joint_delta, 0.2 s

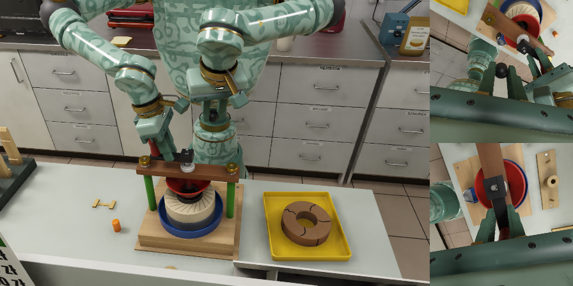R joints 92 22 -103 82 121 -76 -10, 501 -49 274, 0 26 -96, 100 -2 0, 21. L joints 99 11 -94 59 155 -120 110, 501 57 393, -28 -11 -95, 35 -94 1, 20. Torso joints 466. Base. Camera 1104 135 790, -78 -10 -62, -12 99 0

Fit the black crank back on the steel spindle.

R500500499499499501503511 L500500500500500500500480 B500500500
